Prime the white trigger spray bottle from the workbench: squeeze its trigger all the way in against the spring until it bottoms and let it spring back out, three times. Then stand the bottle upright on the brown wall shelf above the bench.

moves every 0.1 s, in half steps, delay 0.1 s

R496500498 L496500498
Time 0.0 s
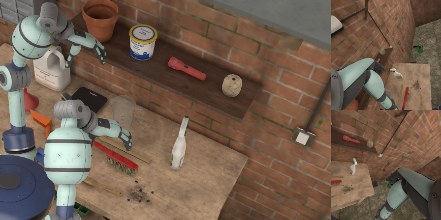C547 R489786480500600499596501527096t515488623i521606624m504606625r487607622e460789408 L467776559500600500404500472096t515512623i521394624m504394625r487393622e401798558

L494512502498496498500
L491534509498488494500
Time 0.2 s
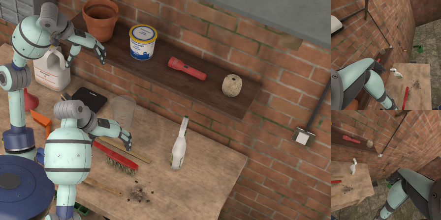C547 R489786480499600499596501527096t515488623i521606624m504606625r487607622e460789408 L467776559500600500404500472096t515512623i521394624m504394625r487393622e401798558

L485558515495482490500
L484576521493476488500
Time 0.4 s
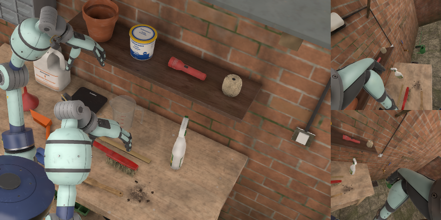C547 R489786480499600499596501527096t515488623i521606624m504606625r487607622e460789408 L466783560503600498406502465096t515512623i521394624m504394625r487393622e394803565

L482590525491470487500
L482600527491466487500
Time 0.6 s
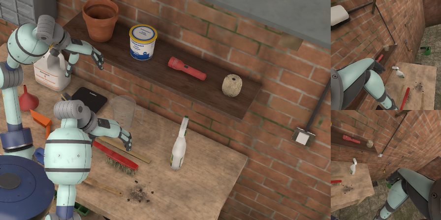C547 R489786480499600499596501527096t515488623i521606624m504606625r487607622e460789408 L465792563508600496411505455096t515512623i521394624m504394625r487393622e388810572

L482604525491466485500
L482604525491466485500
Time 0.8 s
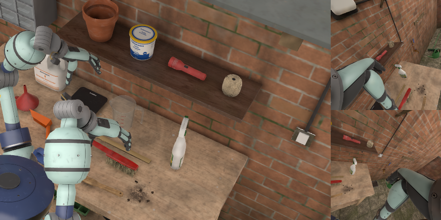C547 R489786480499600499596501527096t515488623i521606624m504606625r487607622e460789408 L464801565513599494416508447096t515512623i521394624m504394625r487393622e385814575

L480604526491466485500e490586559
L480606528489466487500
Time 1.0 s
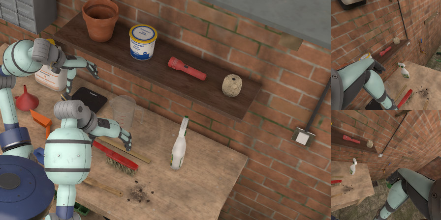C547 R489786480499600499596501527096t515488623i521606624m504606625r487607622e460789408 L462812568519598493423510437096t515512623i521394624m504394625r487393622e381823581

L482606527489468487500
L484604525489468487500
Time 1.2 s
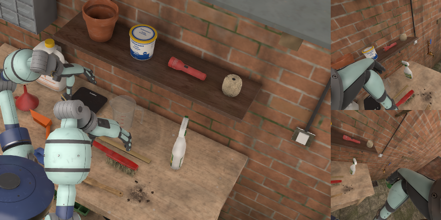C547 R489786480499600499596501527096t515488623i521606624m504606625r487607622e460789408 L461823571525596492432511427096t515512623i521394624m504394625r487393622e380834588

L492604527487472485500
L502604528485478485500
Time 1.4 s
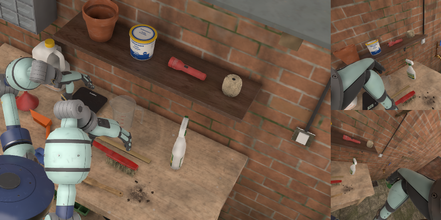C547 R489786480499600499596501527096t515488623i521606624m504606625r487607622e460789408 L460837574533594491444512418096t515512623i521394624m504394625r487393622e382852595

L518602531479486486500
L532598532475496486500
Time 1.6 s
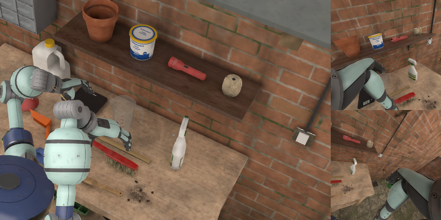C547 R489786480499600499596501527096t515488623i521606624m504606625r487607622e460789408 L461845576538592488448510415096t515512623i521394624m504394625r487393622e384860598

L547596533471506486500e546638503
L556592530471510486500e517620487
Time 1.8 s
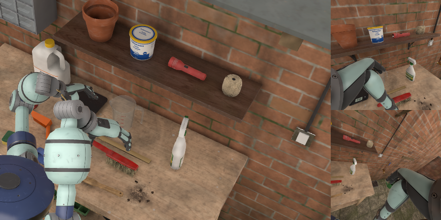C547 R489786480499600499596501527096t515488623i521606624m504606625r487607622e460789408 L468858580544587476448503415096t515512623i521394624m504394625r487393622e394883600

L558586530471508484500e498602478
L562580525473504484500
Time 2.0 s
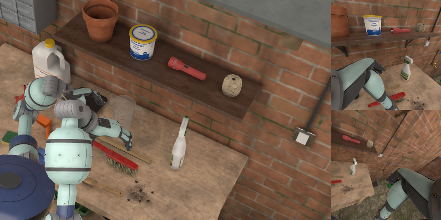C547 R489786480499600499596501527096t515488623i521606624m504606625r487607622e460788408 L475867583548581466445497416096t515512623i521394624m504394625r487393622e394896598

L570572519479494484500
L579560510485480487500
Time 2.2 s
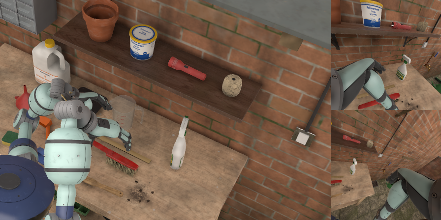C547 R489786480499600499596501527096t515488623i521606624m504606625r487607622e460789408 L482875585552575460446492416096t515512623i521394624m504394625r487393622e395904595

L580548500489470491500
L576534494493464492500e515456519
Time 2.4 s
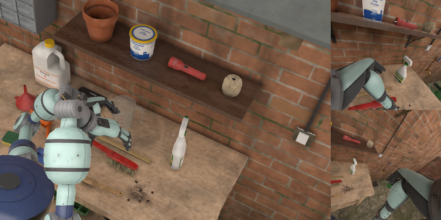C547 R489786480499600499596501527096t515488623i521606624m504606625r487607622e460789408 L491881586559572462455490411096t515512623i521394624m504394625r487393622e395905595

L566524491495464492500e528442522
L556520492498466494500e542450521
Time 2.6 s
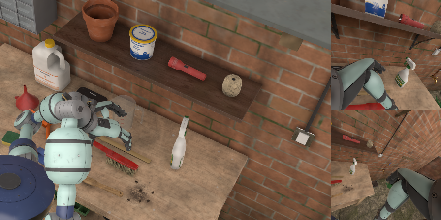C547 R489786480499600499596501527096t515488623i521606624m504606625r487607622e460789408 L498883585563570467464489407096t515512623i521394624m504394625r487393622e396903595

L552520496498468496500e561472516
L558520498498466494500e596502501
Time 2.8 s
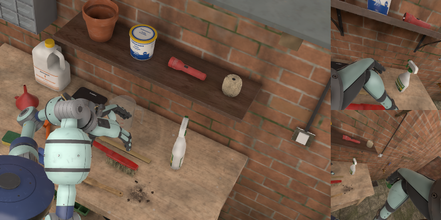C547 R489786480499600499596501527096t515488623i521606624m504606625r487607622e460789408 L504885585568569474474489404096t515512623i521394624m504394625r487393622e399899597

L568522495498462494500e625528487
L572524491498462494500
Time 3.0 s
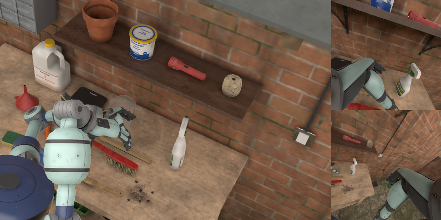C547 R489786480500600499596501527096t515488623i521606624m504606625r487607622e460789408 L511887585572567482487488402096t515512623i521394624m504394625r487393622e406898598

L573528487498462496500
L573532485498462496500
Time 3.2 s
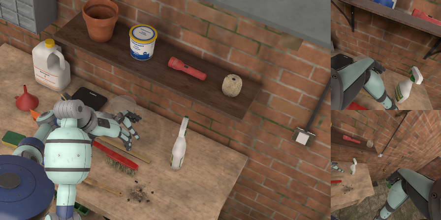C547 R489786480499600499596501527096t515488623i521606624m504606625r487607622e460788408 L519890585575566492500488401096t515512623i521394624m504394625r487393622e419902596

L571534481500462494500
L568544475503464492500
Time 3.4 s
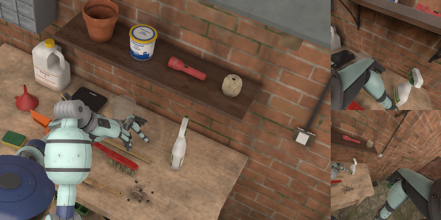C547 R489786480499600499596501527096t515488623i521606624m504606625r487607622e460788408 L529894583576565505518487402096t515512623i521394624m504394625r487393622e437907589

L566554467507464491500
L559566458513466491500
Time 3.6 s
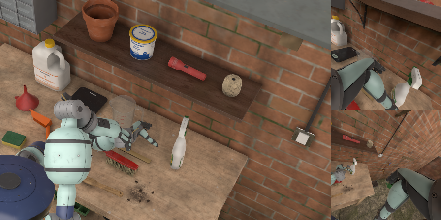C547 R489786480499600499596501527096t515488623i521606624m504606625r487607622e460788408 L535898581577563513526488404096t515512623i521394624m504394625r487393622e441909586

L551570452517470491500e567532435
L543566453517476491500
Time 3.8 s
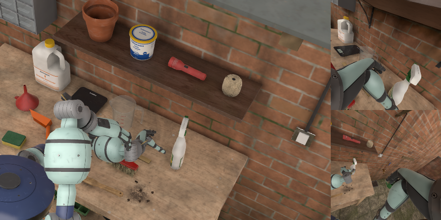C547 R489786480499600499596501527096t515488623i521606624m504606625r487607622e460788408 L541906577576559526538492408096t515512623i521394624m504394625r487393622e449913580

L535556461515480491500
L528546468512482493500
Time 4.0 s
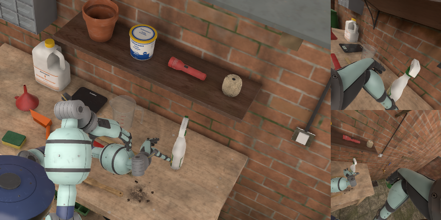C547 R489786480499600499596501527096t515488623i521606624m504606625r487607622e460789408 L546912572575555536545496411096t515512623i521394624m504394625r487393622e455916574

L520536474510486495500e536526441
L511520485e523518458
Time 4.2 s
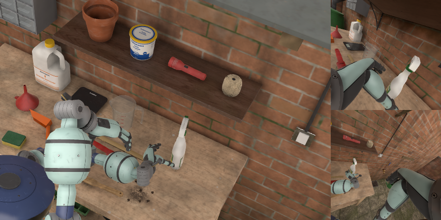C547 R489786480499600499596501527096t515488623i521606624m504606625r487607622e460789408 L549917569574551544551500414096t515512623i521394624m504394625r487393622e460920566

hold
hold
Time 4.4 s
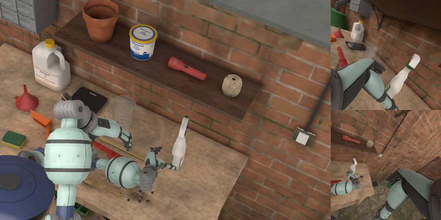C547 R489786480499600499596501527096t515488623i521606624m504606625r487607622e460788408 L550919568574551545552500415096t515512623i521394624m504394625r487393622e460921564

L496498500500500500500
hold
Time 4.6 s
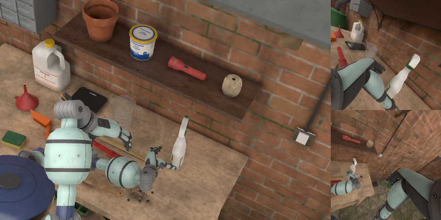C547 R489786480499600499596501527096t515488623i521606624m504606625r487607622e460788408 L550919569574551545552500415096t515512623i521394624m504394625r487393622e460921564

L500500502500498500500t500499501i500502501m500502500r500502500
L511516515500490500500t500496501i500505501m500505500r500505500e518512469
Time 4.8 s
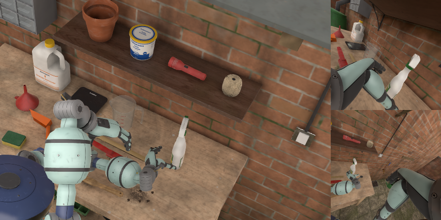C547 R489786480499600499596501527096t515488623i521606624m504606625r487607622e460789408 L550919569574551545552500415096t515512623i521394624m504394625r487393622e460921564

L522532532500482500500t500496501m500505500r500505500e526524444
L533550546500474500500t500494501i500505500m500505500r500505500e534526421
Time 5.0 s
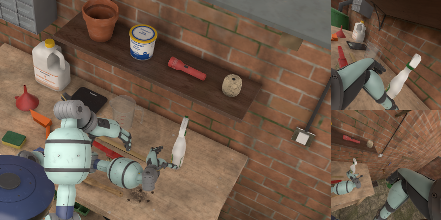C547 R489786480499600499596501527096t515488623i521606624m504606625r487607622e460789408 L552921571571551548556500417096t515509624i521399625m504397625r488397622e461922563

L538554553500470498500t500497501i500501500m500501500r500504500e546510414
L540552555500474500500t500491502i500504501m500502500r500503500e551486432
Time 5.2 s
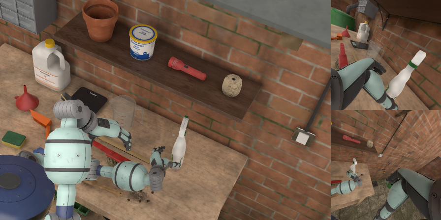C547 R489786480499600499596501527096t515488623i521606624m504606625r487607622e460788408 L557928578565551557566500425090t515506625i521401625m504400625r488401622e465926552

L538540559502482500500t500499500i500501500r500501500
L533524560t500498500i500502500r500501500
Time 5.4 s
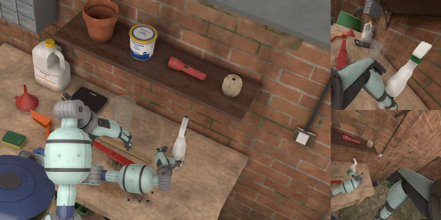C547 R489786480499600499596501527096t515488623i521606624m504606625r487607622e460789408 L562933585560551562571501430085t515502626i521403626m504401625r488402622e469924548

L526514554500498498500t500492501i500506501m500503500
L519508543t500482501i500511501m500506500
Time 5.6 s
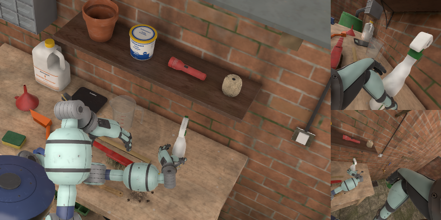C547 R489786480499600499596501527096t515488623i521606624m504606625r487607622e460789408 L564935589560550563572501431085t515502625i521403626m504401625r488402622e471922548

L512502531t500503499i500499500m500501500
L505498516i500494499
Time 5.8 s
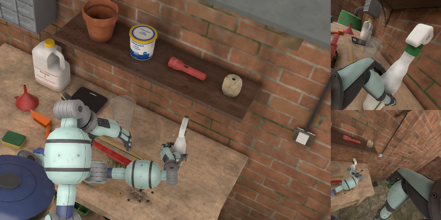C547 R489786480499600499596501527096t515488623i521606624m504606625r487607622e460789408 L567936594560550562572500431070t515493626i521410627m504405625r488402622e473919548

Lt500513498i500493499
Lt500505499
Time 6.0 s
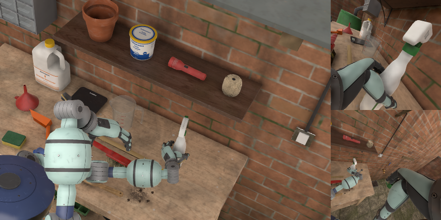C547 R489786480499600499596501527096t515488623i521606624m504606625r487607622e460789408 L568936595560550562572500431084t515503625i521404626m504403625r488402622e473919548

Lt500501500
hold
hold
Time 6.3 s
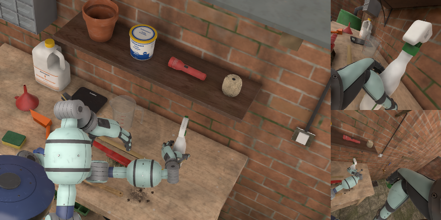C547 R489786480499600499596501527096t515488623i521606624m504606625r487607622e460789408 L568936595560550562572500431086t515504625i521403626m504403625r488402622e473919548

L494496498
L492494499
hold
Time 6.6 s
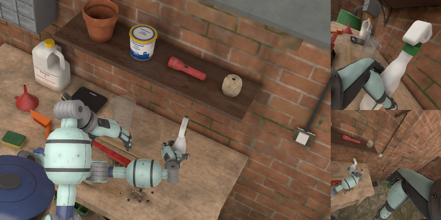C547 R489786480499600499596501527096t515488623i521606624m504606625r487607622e460789408 L567936595560550562572500431085t515504625i521403626m504403625r488402622e473919548

hold
hold
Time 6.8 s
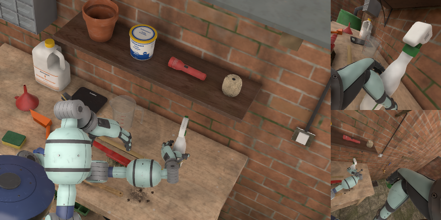C547 R489786480499600499596501527096t515488623i521606624m504606625r487607622e460789408 L567935595560550562572500431085t515504625i521403626m504403625r488402622e473919548

hold
Lt500498500i500503500m500504500r500504500
Lt500494500i500506500m500507500r500507500
Lt500491500i500509500m500510500r500510500
